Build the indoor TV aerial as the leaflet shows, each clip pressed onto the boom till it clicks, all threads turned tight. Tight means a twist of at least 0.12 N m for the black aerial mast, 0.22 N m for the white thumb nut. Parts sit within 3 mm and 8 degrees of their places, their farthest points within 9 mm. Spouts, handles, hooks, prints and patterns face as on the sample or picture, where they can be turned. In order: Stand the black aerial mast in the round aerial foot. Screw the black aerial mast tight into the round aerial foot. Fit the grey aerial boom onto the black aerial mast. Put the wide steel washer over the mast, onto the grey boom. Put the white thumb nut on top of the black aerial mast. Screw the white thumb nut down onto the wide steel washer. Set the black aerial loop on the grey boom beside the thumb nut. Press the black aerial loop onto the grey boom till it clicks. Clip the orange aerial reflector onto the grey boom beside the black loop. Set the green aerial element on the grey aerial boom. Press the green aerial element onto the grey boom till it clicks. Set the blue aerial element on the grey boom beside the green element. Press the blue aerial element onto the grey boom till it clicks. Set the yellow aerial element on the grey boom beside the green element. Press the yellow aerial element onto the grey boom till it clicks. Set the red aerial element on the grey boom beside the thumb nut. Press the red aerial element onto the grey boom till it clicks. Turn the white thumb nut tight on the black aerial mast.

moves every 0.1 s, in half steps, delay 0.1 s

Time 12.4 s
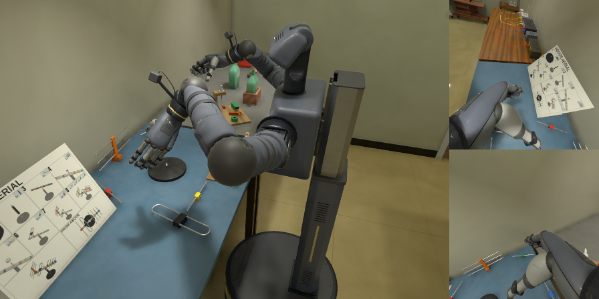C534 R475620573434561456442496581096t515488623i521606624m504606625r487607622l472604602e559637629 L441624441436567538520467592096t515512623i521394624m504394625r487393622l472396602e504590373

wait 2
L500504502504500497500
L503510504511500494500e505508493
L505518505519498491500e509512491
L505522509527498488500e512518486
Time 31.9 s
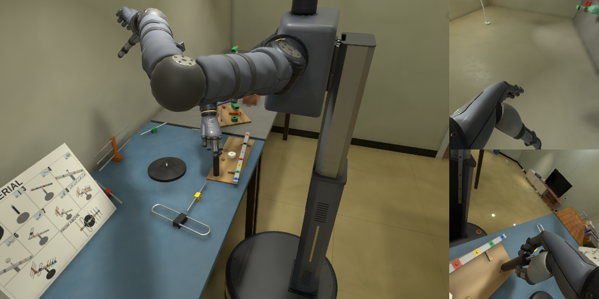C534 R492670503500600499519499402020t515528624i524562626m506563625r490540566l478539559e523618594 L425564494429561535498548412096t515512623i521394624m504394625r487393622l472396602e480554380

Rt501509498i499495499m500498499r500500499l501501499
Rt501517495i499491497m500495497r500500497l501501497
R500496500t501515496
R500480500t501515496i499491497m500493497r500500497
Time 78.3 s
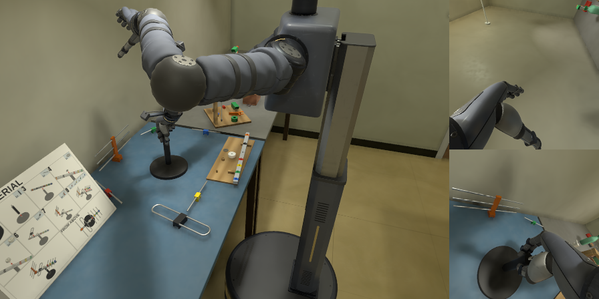C534 R442666515500600500449500586014t514533623i524559624m507566625r490541557l479540552e504618557 L425564494429561535498548412096t515512623i521394624m504394625r487393622l472396602e480554380

Rt505519493r499501499l500501499
Rt504515495i499497499m499489496
R502502502t501505499i500499500m500496499r500501500
R503500504t500499500i500501500m500501500r501499501l500499501e495492507
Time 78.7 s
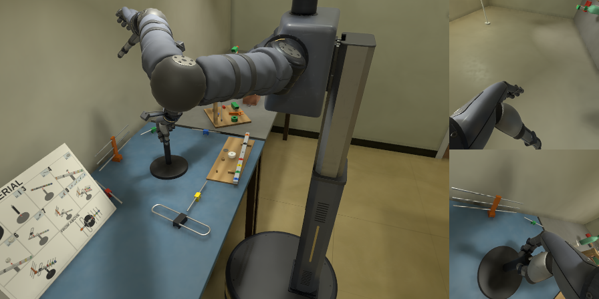C534 R442666515500600500449500586015t515533623i523559624m506566625r490542556l478542551e504618557 L425564494429561535498548412096t515512623i521394624m504394625r487393622l472396602e480554380

R503500504t500498500i500502500m501502500e494488511
R503500504t500497500i500504500m500503500e496490511
R503498506t500496500i500505500m500504500e501498506
R503496506500494500500t500491501i500510501m500506500r500499502l501499502e506504511
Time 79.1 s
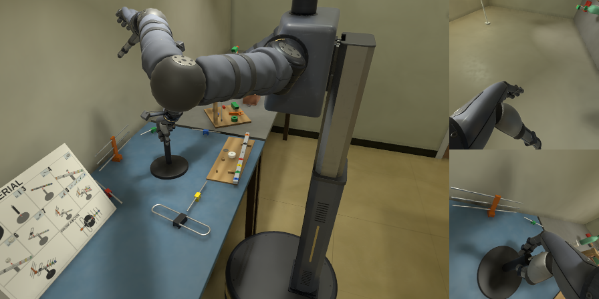C534 R442666516500600500449500586021t515530624i523562624m506569625r491541557l478540552e503616559 L425564494429561535498548412096t515512623i521394624m504394625r487393622l472396602e480554380

R502498502498456500500t500490501i500509501m500504500r499499506l501499505e509500547
R500498500498412500500t500494501m500502500
R500500502500392500500t500498500
R502500502500388500500r500500502l500500502e519466602
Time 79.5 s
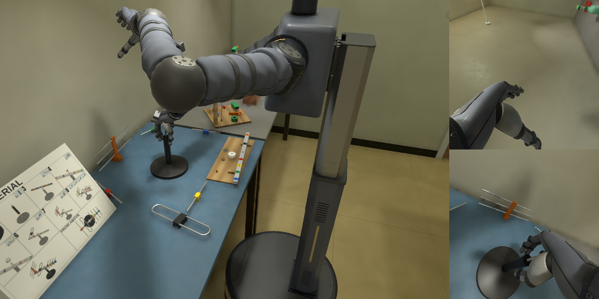C534 R442666516500600500418500558037t515520625i523572625m506573625r490540563l479539556e505615568 L425564494429561536498548412096t515512623i521394624m504394625r487393622l472396602e480554379

R502498500498386500500r500500502l500500502
R502498498498388500500i500501500r500500502
R502500498498394500500r500500502l500500502e508446564
R502500500498402498500
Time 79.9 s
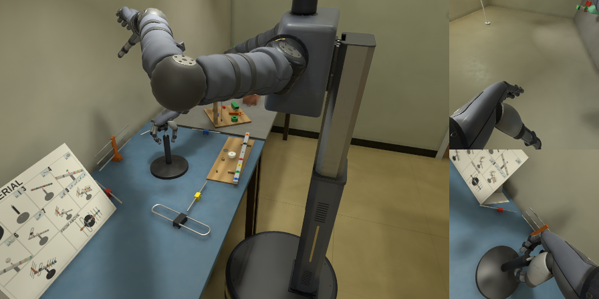C534 R443666516501600500402501480036t515521624i523572625m506573625r490540565l479539558e509608588 L425564494429561535498548412096t515512623i521394624m504394625r487393622l472396602e480554380

R500498502498412500500
R498498500498426500500
R498498500498434500500
R498498500498436500500
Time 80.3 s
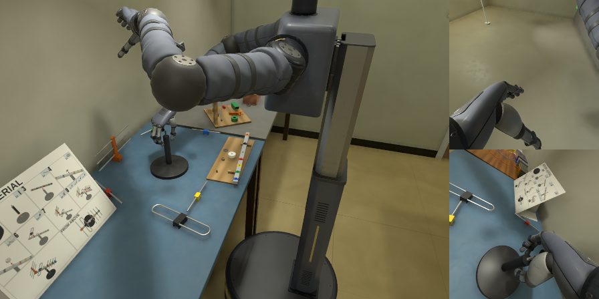C534 R443666516501600501432501427037t515521624i523573625m506573625r490540566l478539559e507596594 L425564494429561535498548412096t515512623i521394624m504394625r487393622l472396602e480554380

R498498500500434500500
R500498500500432500500
R502498498498430500500e492538461
R502500500498418500500
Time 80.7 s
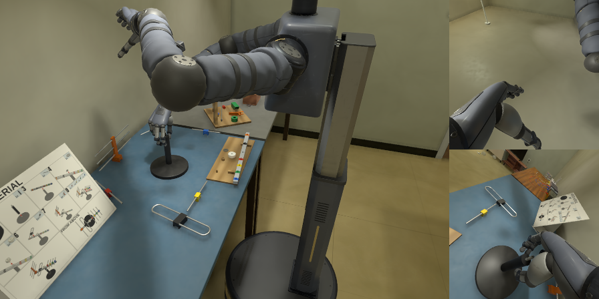C534 R443665516500600501474501404037t515521624i523573625m506573625r490540566l478539559e505596590 L425564494429561535498548412096t515512623i521394624m504394625r487393622l472396602e480554380

R502502500500404500500
R502498498498426500500
hold
R500500502502492500500
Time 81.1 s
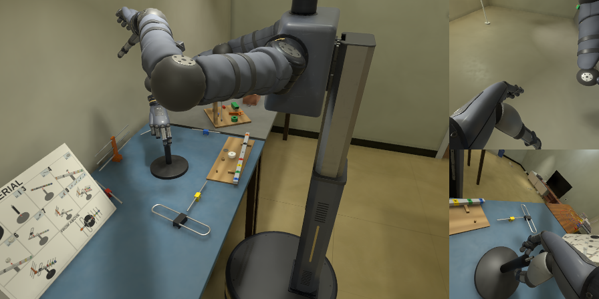C534 R443665516500600499528499404037t515521624i523573625m506573625r490540566l478539559e499600576 L425565494429561535498548412096t515512623i521394624m504394625r487393622l472396602e480554380

hold
hold
hold
hold
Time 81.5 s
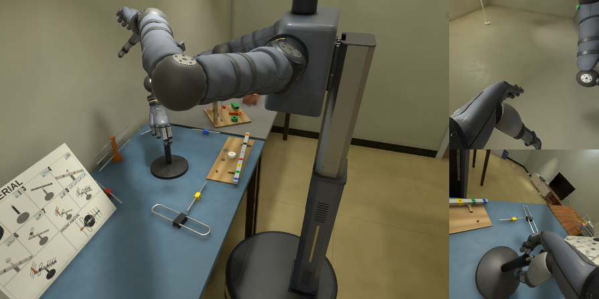C534 R443665516500600500529500404037t515521624i523573625m506573625r490540566l478539559e499600575 L425564495429561535498548412096t515512623i521394624m504394625r487393622l472396602e480554380

hold
R498500500
hold
hold
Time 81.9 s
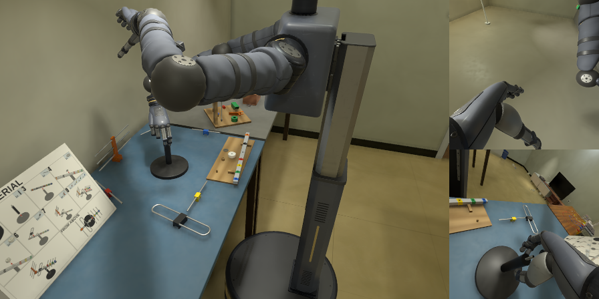C534 R443666516500600501529500404037t515521624i523573625m506573625r490540566l478539559e499600575 L425564494429561535498548412096t515512623i521394624m504394625r487393622l472396602e480554380

hold
R500502500500498500500t500502500i500499500m500498500
R502502502500496502500t500505500i500496500m500495500
R502502502500496502500m500495500
Rt500504500i500496500m500495500
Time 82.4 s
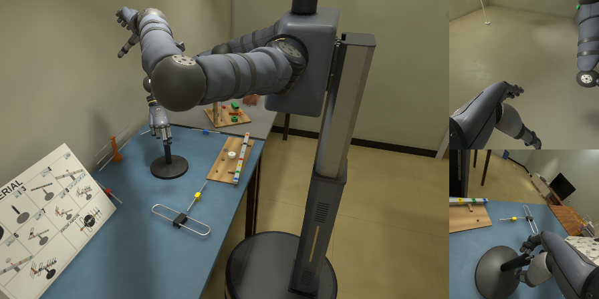C534 R443666516500600500531500405034t515523624i523572625m506571626r490540566l478539559e499600575 L425564494429561535498548412096t515512623i521394624m504394625r487393622l472396602e480554380

Rt500504500i500496500m500495500
Rt500504500i500496500m500495500
Rt500504500i500496500m500494500
R502500500500506500500t500499500i500495500m500494500
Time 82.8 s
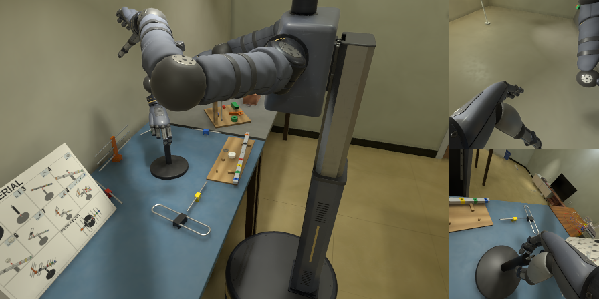C534 R443666516499600501531501405023t515528624i523566625m506565626r490540566l478539559e499600575 L425564494429561535498548412096t515512623i521394624m504394625r487393622l472396602e480554380

R500502500500544500500m500497500
R500504500500582500500i500495500m500500499
R500502502500592500500t500502500i500499500m500498499
R500502502500586502500t501510498i500497499m500494498r500500499l501500499
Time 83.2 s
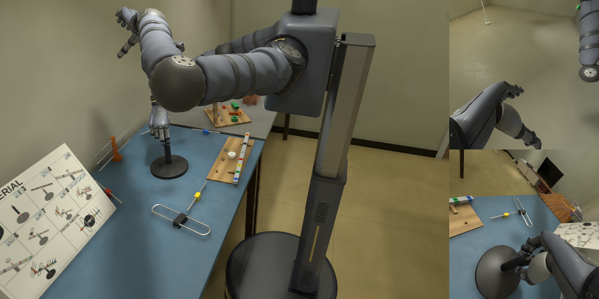C534 R443666516500600501501501400021t515526625i524562626m506561626r490540566l478539559e503601583 L425565494429561536498548412096t515512623i521394624m504394625r487393622l472396602e480554380

R500502500498574502500t502519495i499493497m500490496r500500497l501500497
R500500498498546500500t503524492i498489496m499487494
Rm499487494r500500497
Rt506523493m499486494r500500497l500500498
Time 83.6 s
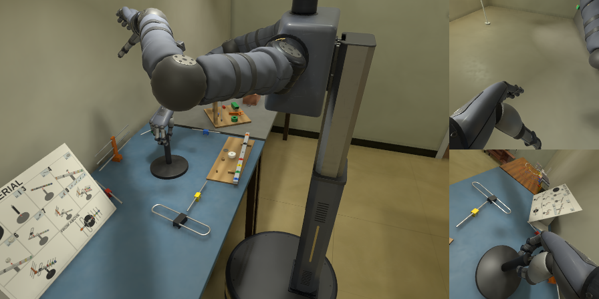C534 R443667516500600501452501412017t512529624i524560625m507561626r490540563l479539557e508600592 L425564494429561535498548412096t515512623i521394624m504394625r487393622l472396602e480554380

Rl500500498
Rr500500497l501501498
Rr500500497l501501498
R502498502
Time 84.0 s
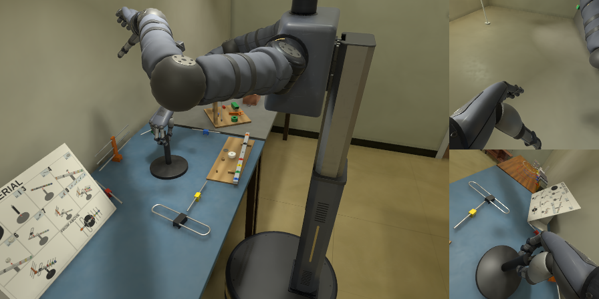C534 R443667516500600501451501413016t513529624i524560625m507561626r490540561l479540555e508600592 L425564494429561535498548412096t515512623i521394624m504394625r487393622l472396602e480554380

Rt506523493r500501498l500500498
R502498502
hold
Rt506523492r500501499l500501499
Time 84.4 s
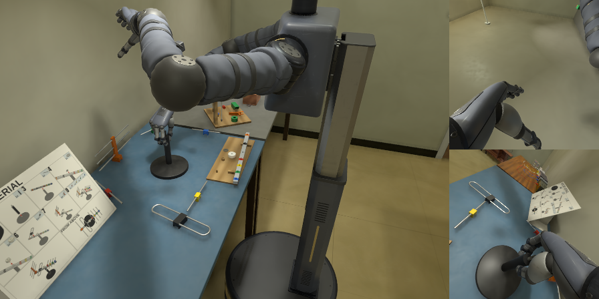C534 R443667516500600501452501413016t514529624i524560625m507561626r490540558l479540553e508600592 L425564494429561535498548412096t515512623i521394624m504394625r487393622l472396602e480554380

hold
hold
Rr499501499l500501499
hold
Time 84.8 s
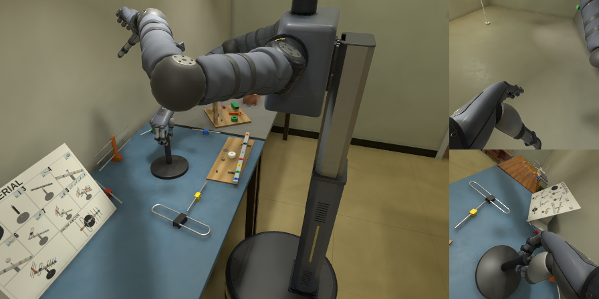C534 R443667516500600501452501413016t515529624i524561625m507561626r491541557l479541552e508600592 L425564494429561535498548412096t515512623i521394624m504394625r487393622l472396602e480554380

hold
R502500500500532500500t503522492r500502499e519528505
R502500500500564500500e536562501
R502500500500578500500e545580487
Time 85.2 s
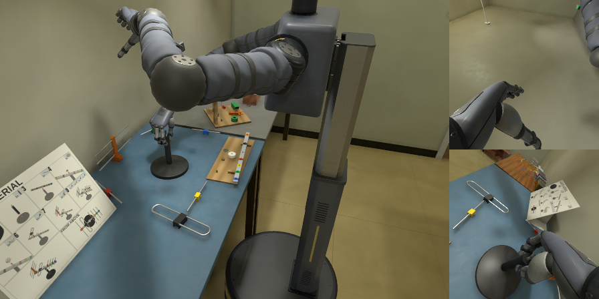C534 R443667516500600501444501417016t515529624i524561625m507561626r490542556l478542551e509602592 L425565494429561535498548412096t515512623i521394624m504394625r487393622l472396602e480554380

R500500500500588502500t507523493
R498498500500594502500
R496498501500568502500t511524492i499493497m498485493
R496498501500530502500
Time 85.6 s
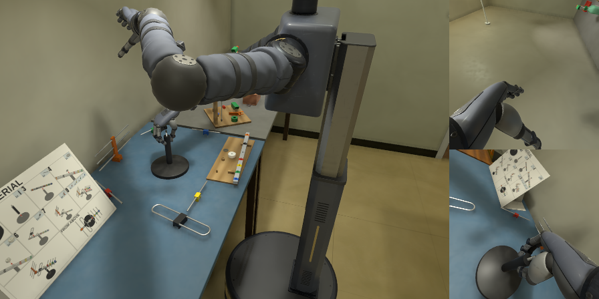C534 R443667516501600500407501464016t510529624i523559625m507561626r490543556l478542551e517617588 L425564494429561535498548412096t515512623i521394624m504394625r487393622l472396602e480554380

hold
Rt506523492i498489496m500488494
Rt502522492m501490495
hold
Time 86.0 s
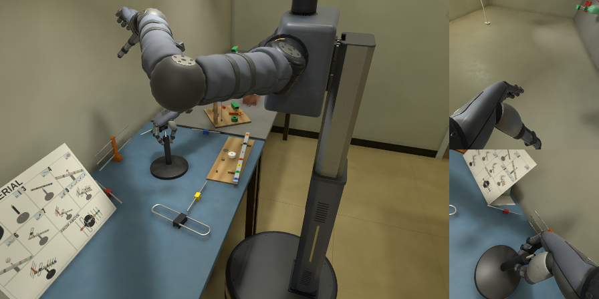C534 R443667517500600500403500477015t519530624i525562625m505558625r490543556l478542551e517619586 L425564494429561535498548412096t515512623i521394624m504394625r487393622l472396602e480554380

R502498498500504500500t499519494i497489497m501491496
R502500498500538498500t498515496i497491498m500493497
R500500500500580498500
R500500500502606500500t500517495i498491497m500491496
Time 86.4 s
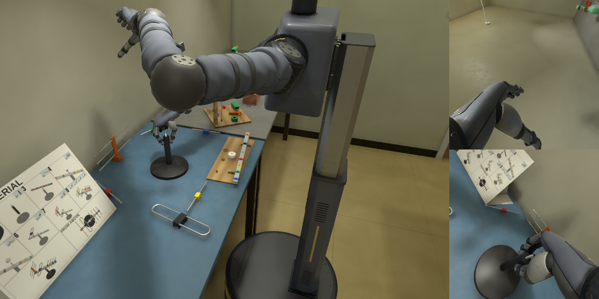C534 R443667516500600500401500488016t517529624i524562625m506559625r490543556l478542551e517620584 L425564494429561535498548412096t515512623i521394624m504394625r487393622l472396602e480554380

R500500500502610500500t504521493i499491496m500490495e481528400
R502500500502578500500t508523492i499491496m499488494
Rt509524492i498491497m499488494
R500498502502508500500i497489497
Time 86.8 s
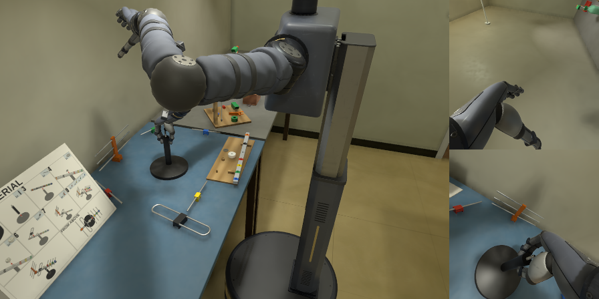C534 R443667516501600499416501554016t512529624i524561625m506559625r490543556l478542551e515626566 L425564494429561535498548412096t515512623i521394624m504394625r487393622l472396602e480554380

R503498504t507522492i497488496
hold
hold
hold
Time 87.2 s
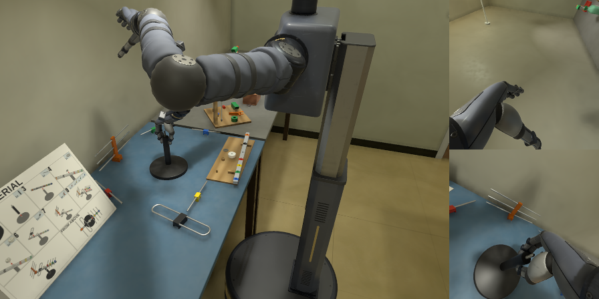C534 R443667517501600500417500556015t515530624i524562626m506558625r490543556l478542551e514627565 L425564495429561535498548412096t515512623i521394624m504394625r487393622l472396602e480554380

hold
Rt503516495i498489496m500494497
R500498500t502508498i499494498m500497498
R500498498498500500500t500501500i500499500m500499500
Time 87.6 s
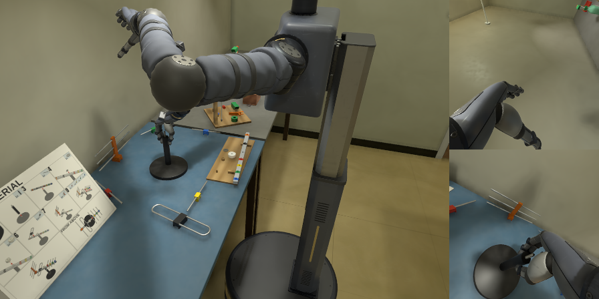C534 R443667516501600500417500556015t516530624i524562625m506557624r490543556l478542551e514627565 L425564494429561535498548412096t515512623i521394624m504394625r487393622l472396602e480554380

R497496496t500499500i500501500m500501500
Rt500498500i500503500m500503500
R499496496t500497500i500504500m500504500
R499496496t500494500i500507500m500511500r500499502l500499501
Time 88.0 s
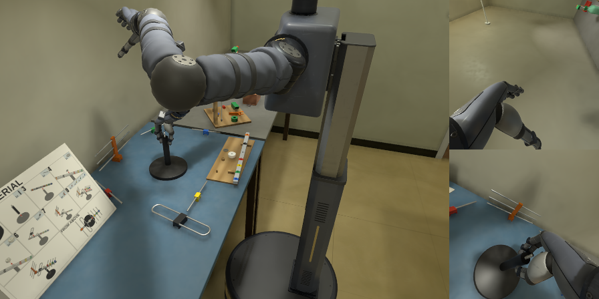C534 R443666516500600500417501556020t516527624i524564626m506559625r490543556l478542551e514626565 L425564494429561535498548412096t515512623i521394624m504394625r487393622l472396602e480554380

R499498496500480500500t500493500i499508500m500512500r500498504l500498504
R500500498500438500500t500496500i499505500m500510500r500496505l501497504
R500500500500406500500r500498506l501498505e513476589
R500498502498396500500r500500504l500500503
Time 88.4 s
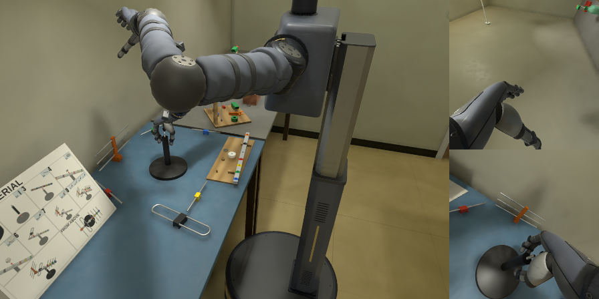C534 R442666515501600500408501539036t516521624i524572626m506571625r490541559l478540554e515626570 L425564494429561536498548412096t515512623i521394624m504394625r487393622l472396602e480554380

R502498502498394500500r500501503l500500503
R502500500498396500500r500500502l500500503e498448571
R502500500498400500500r500500502
R500500502498408500500t499500500r500500502
